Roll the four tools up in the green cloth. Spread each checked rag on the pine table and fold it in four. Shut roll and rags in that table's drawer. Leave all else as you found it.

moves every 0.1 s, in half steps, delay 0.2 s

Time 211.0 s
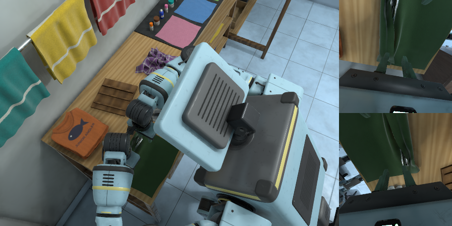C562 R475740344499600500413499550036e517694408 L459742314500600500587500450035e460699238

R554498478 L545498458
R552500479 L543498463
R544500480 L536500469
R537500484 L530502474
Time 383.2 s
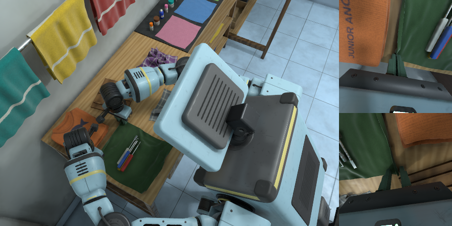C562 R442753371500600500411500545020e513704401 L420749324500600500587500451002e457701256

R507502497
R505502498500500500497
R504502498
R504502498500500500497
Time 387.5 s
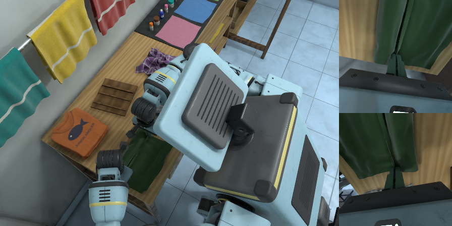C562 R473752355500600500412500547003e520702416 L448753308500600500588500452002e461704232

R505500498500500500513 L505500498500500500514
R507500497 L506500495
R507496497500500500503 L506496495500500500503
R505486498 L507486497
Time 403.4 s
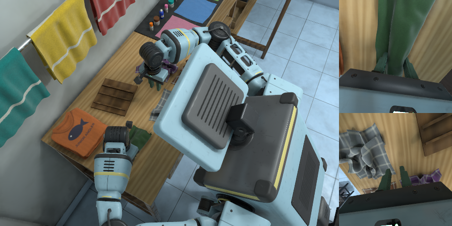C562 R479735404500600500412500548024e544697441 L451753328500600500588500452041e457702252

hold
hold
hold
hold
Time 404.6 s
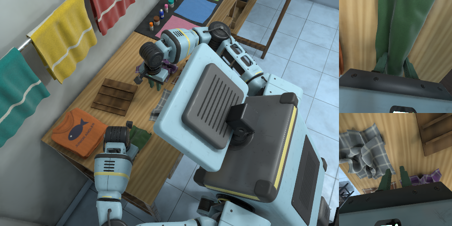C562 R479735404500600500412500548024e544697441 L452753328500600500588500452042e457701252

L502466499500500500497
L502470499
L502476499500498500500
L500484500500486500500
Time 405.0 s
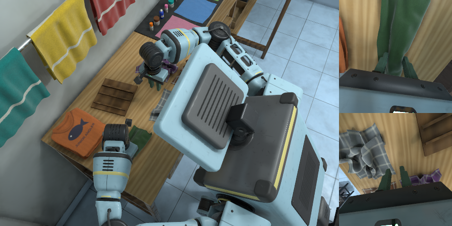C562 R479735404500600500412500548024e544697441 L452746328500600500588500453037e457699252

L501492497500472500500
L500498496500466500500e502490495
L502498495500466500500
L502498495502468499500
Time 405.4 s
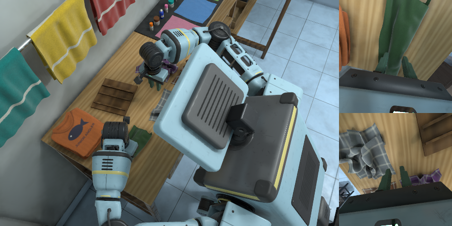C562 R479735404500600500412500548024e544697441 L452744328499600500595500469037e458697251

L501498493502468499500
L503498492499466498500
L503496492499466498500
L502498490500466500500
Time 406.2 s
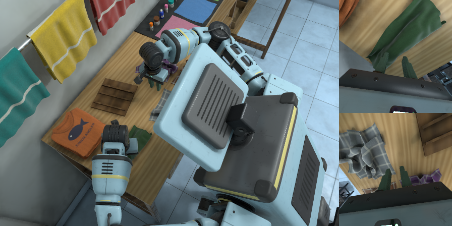C562 R479735404500600500412500548024e544697441 L453743324500600500599500516037e459695248

L501498488500468500500
L502500490500466500500
L502500490500466500500
L500500491500466500500
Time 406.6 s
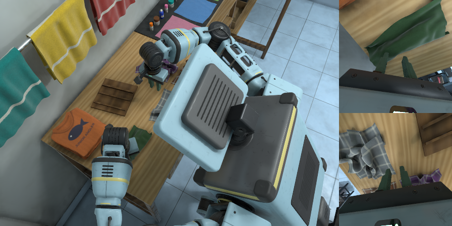C562 R479735404500600500412500548024e544697441 L453743322500600500590500544037e459695245

L501500493499466498500e503492492
L501500493499468498500
L501498493500468500500
L499500494500466500500
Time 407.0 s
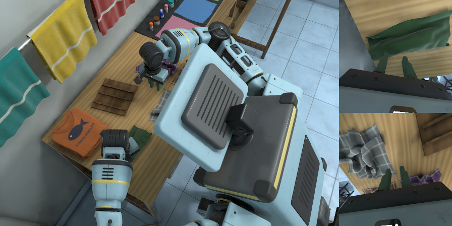C562 R479735404500600500412500548024e544697441 L454743320500600500578500563037e460693244

L500500496500466500500
L501500497500466500500
L502500499500470500500
L500500500500482500500
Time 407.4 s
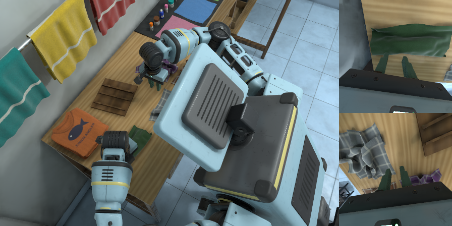C562 R479735404500600500412500548024e544697441 L454742319500600500559500581037e460693243

hold
hold
hold
L500500500500514500500
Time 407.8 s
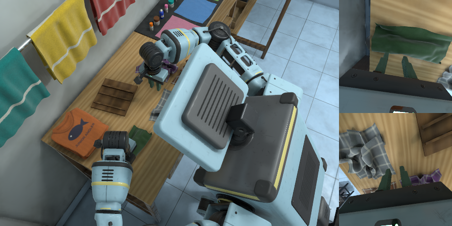C562 R479735404500600500412500548024e544697441 L454742319500600500549500587037e460693243

L500500500500528500505e501498497
L499500503500532500500
L500500504500534500500
L500502504500534500500
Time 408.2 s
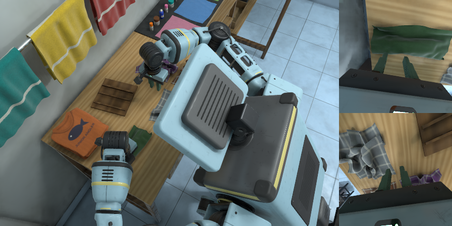C562 R479735404500600500412500548024e544697441 L454742319500600500563500578042e460693243

L498502505500532500505
L499502507500532500500
L499502507500532500504
L499502507500532500500e499500507
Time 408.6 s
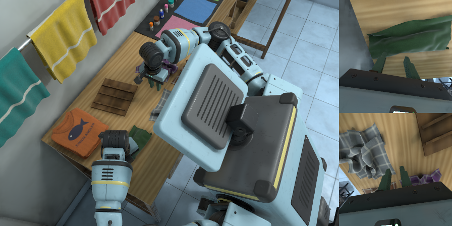C562 R479735404500600500412500548024e544697441 L454743320500600500580500559047e459694244

L497502508500534500500
L498502510500534500500
L500504509500532500506
L500502509501532502500
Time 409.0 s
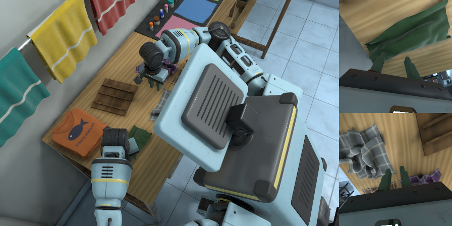C562 R479735404500600500412500548024e544697441 L453743322500600500594500534057e459695246

L497500508501532502500
L497502508500532500500e500498509
L498504510500534500506
L500502509500534500500
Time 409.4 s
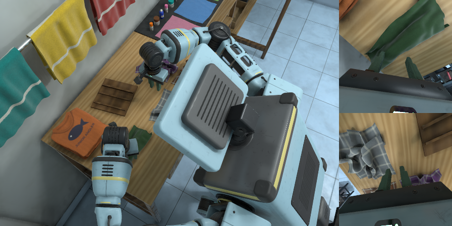C562 R479735404500600500412500548024e544697441 L453744324500600500599500513057e458696248

L499502507500532500500
L498502505500532500500
L498502505500532500505
L498500505500532500500
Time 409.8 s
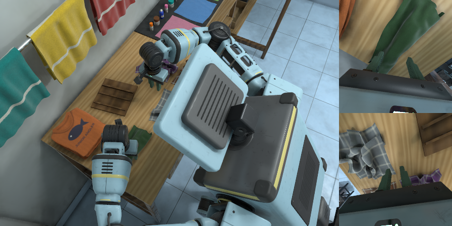C562 R479735404500600500412500548024e544697441 L452744326500600500599500484068e458697249

L500500504500532500504
L500500504500534500500e500498504
L501502502500532500500
L500500500501518502500
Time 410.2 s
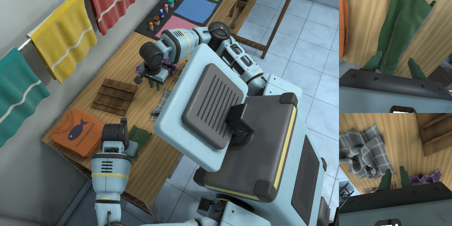C562 R479735404500600500412500548024e544697441 L452744327500600500592500460072e458698250

hold
L500500500500500500500
hold
L500502500500500500497
L500506500500500500496
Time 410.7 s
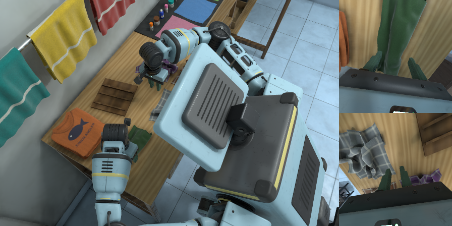C562 R479735404500600500412500548024e544697441 L452744327500600500590500456072e458698250

L498512501500498500497
L498520501
L496528502500500500497
L497530503500500500500
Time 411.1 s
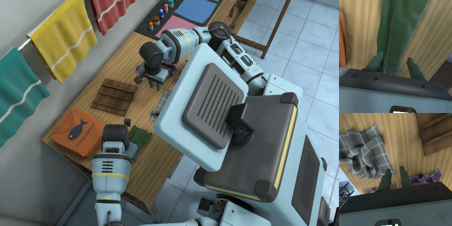C562 R479735404500600500412500548024e544697441 L452748327500600500590500456063e457699250

L497530503500498500497
L498524501
L500516500
L500508500
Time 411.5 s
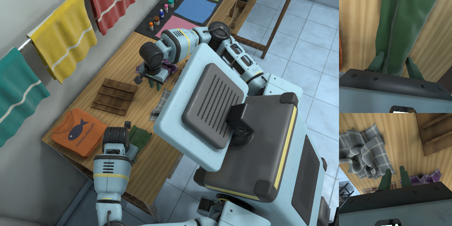C562 R479735404500600500412500548024e544697441 L451753327500600500590500457060e457702251

hold
hold
L500500500500500500497
hold
L500500500500500500497
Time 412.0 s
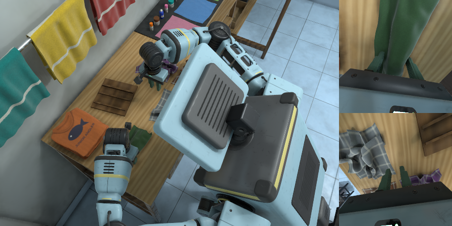C562 R479735404500600500412500548024e544697441 L451754327500600500590500457057e457703251

hold
L500500500500500500497
hold
L500500500500500500497
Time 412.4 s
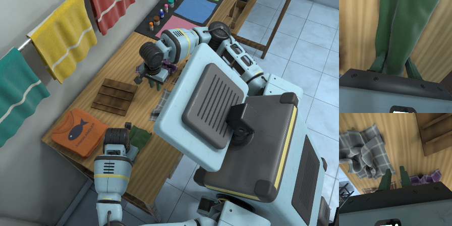C562 R479735404500600500412500548024e544697441 L452754327500600500590500457051e457703251

hold
L500500500500500500497
hold
L500500500500500500497
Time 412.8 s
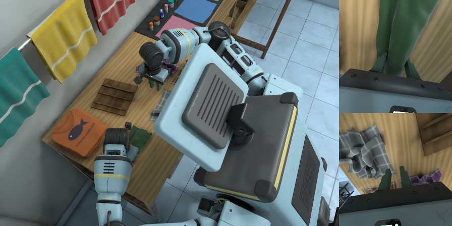C562 R479735404500600500412500548024e544697441 L451754327500600500590500457045e457703251

hold
L500500500500500500497
hold
L500502500500498500497
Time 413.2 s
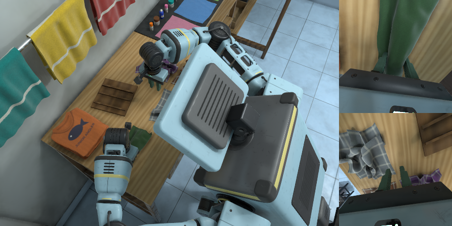C562 R479735404500600500412500548024e544697441 L451754327500600500590500457041e457703251

hold
L500502500
hold
hold
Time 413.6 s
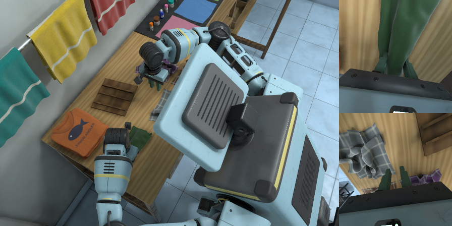C562 R479735404500600500412500548024e544697441 L451754327500600500591500458040e457703251

hold
hold
hold
hold
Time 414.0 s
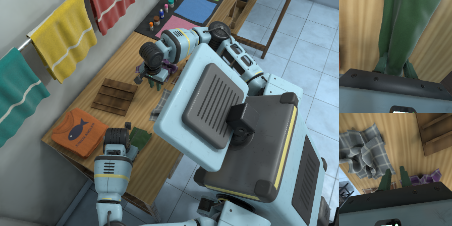C562 R479735404500600500412500548024e544697441 L451754327500600500590500457041e457703251

hold
L500500500
hold
hold
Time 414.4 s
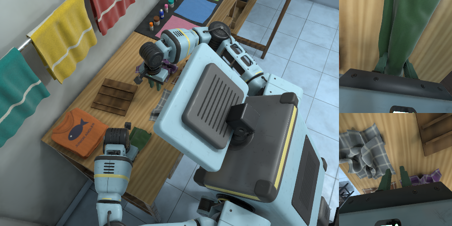C562 R479735404500600500412500548024e544697441 L451754327500600500591500458041e457703251

hold
hold
hold
hold
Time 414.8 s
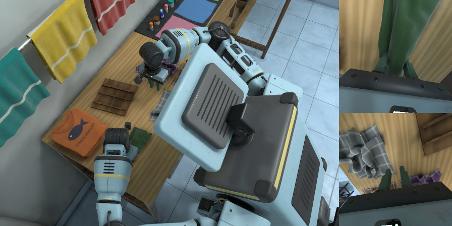C562 R479735404500600500412500548024e544697441 L451754327500600500591500457041e457703251

hold
hold
hold
hold
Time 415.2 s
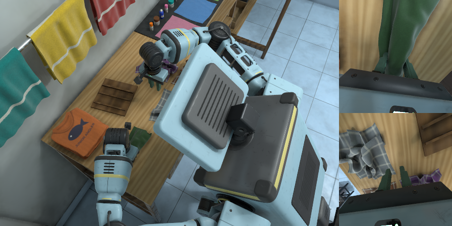C562 R479735404500600500412500548024e544697441 L451754327500600500591500457040e457703251

hold
hold
hold
hold
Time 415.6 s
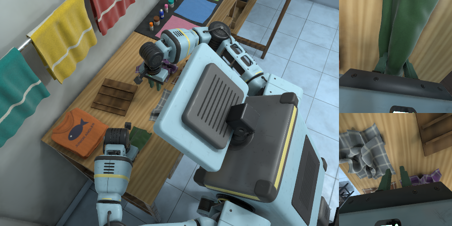C562 R479735404500600500412500548024e544697441 L451754327500600500590500457040e457703251

hold
hold
hold
hold
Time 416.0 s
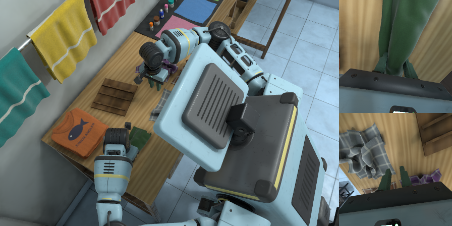C562 R479735404500600500412500548024e544697441 L451754327500600500590500457040e457703251

hold
hold
hold
hold
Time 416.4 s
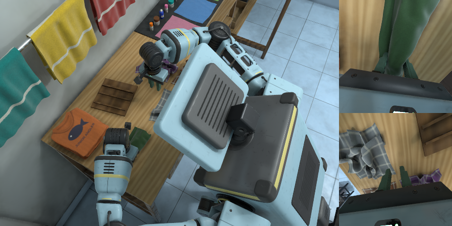C562 R479735404500600500412500548024e544697441 L451754327500600500591500457040e457703251

hold
hold
hold
hold
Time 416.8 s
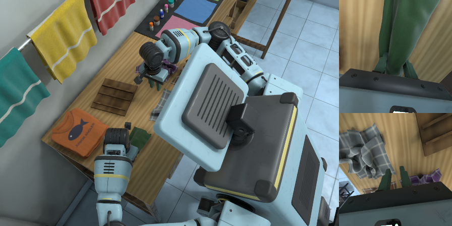C562 R479735404500600500412500548024e544697441 L451754327500600500591500458040e457703251

hold
hold
hold
hold
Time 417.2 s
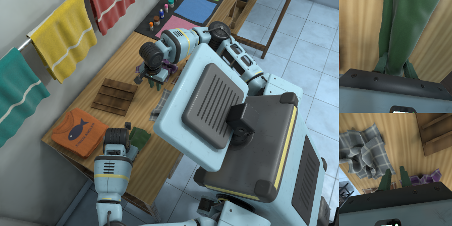C562 R479735404500600500412500548024e544697441 L451754327500600500591500457041e457703251

hold
hold
hold
hold
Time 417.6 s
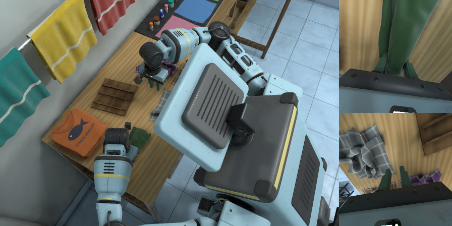C562 R479735404500600500412500548024e544697441 L451754327500600500591500457041e457703251

hold
hold
hold
hold
hold
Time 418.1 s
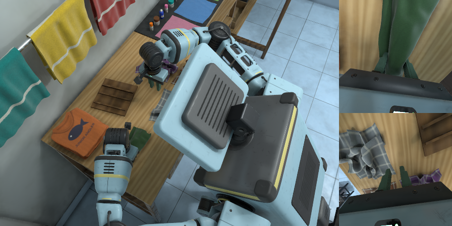C562 R479735404500600500412500548024e544697441 L451754327500600500591500457041e457703251

hold
hold
hold
hold
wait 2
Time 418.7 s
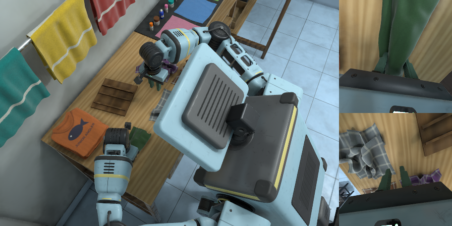C562 R479735404500600500412500548024e544697441 L451754327500600500591500457041e457703251

hold
hold
hold
hold
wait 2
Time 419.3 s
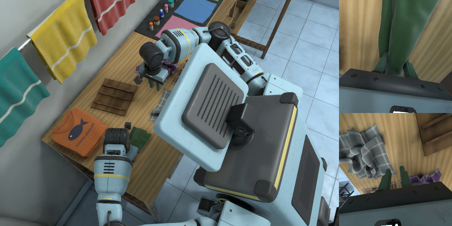C562 R479735404500600500412500548024e544697441 L451754327500600500591500458040e457703251

hold
hold
hold
hold
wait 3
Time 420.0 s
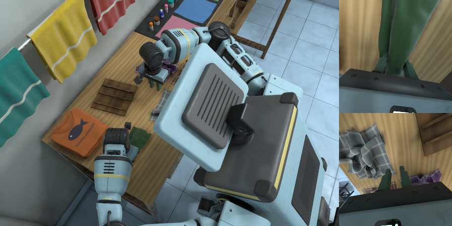C562 R479735404500600500412500548024e544697441 L451754327500600500591500458040e457703251

hold
hold
hold
hold
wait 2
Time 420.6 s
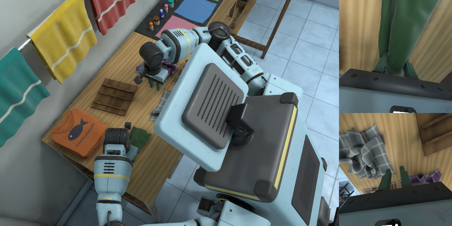C562 R479735404500600500412500548024e544697441 L451754327500600500591500458040e457703251

hold
hold
hold
hold
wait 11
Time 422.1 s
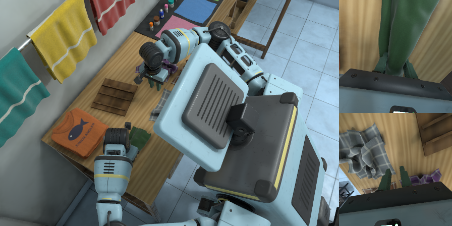C562 R479735404500600500412500548024e544697441 L451754327500600500591500458040e457703251

hold
hold
hold
hold
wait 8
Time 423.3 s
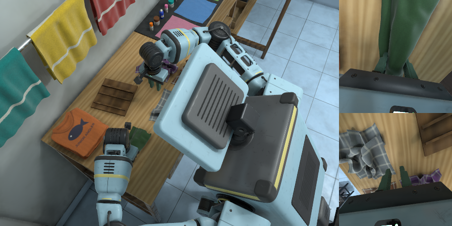C562 R479735404500600500412500548024e544697441 L451754327500600500591500458040e457703251

hold
hold
hold
hold
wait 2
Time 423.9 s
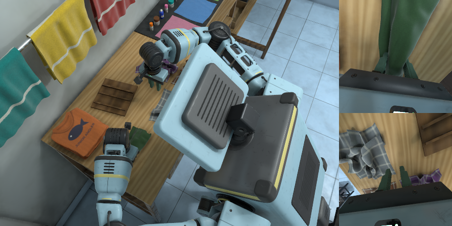C562 R479735404500600500412500548024e544697441 L451754327500600500591500458040e457703251

hold
hold
hold
hold
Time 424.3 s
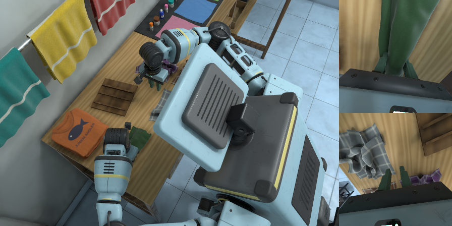C562 R479735404500600500412500548024e544697441 L451754327500600500591500458040e457703251

hold
hold
hold
hold
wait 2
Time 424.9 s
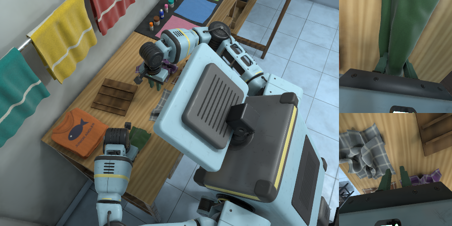C562 R479735404500600500412500548024e544697441 L451754327500600500591500457040e457703251

hold
hold
hold
hold
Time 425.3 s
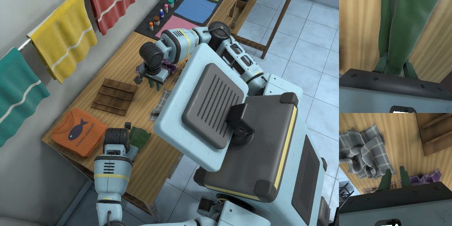C562 R479735404500600500412500548024e544697441 L451754327500600500591500457040e457703251

hold
hold
hold
hold
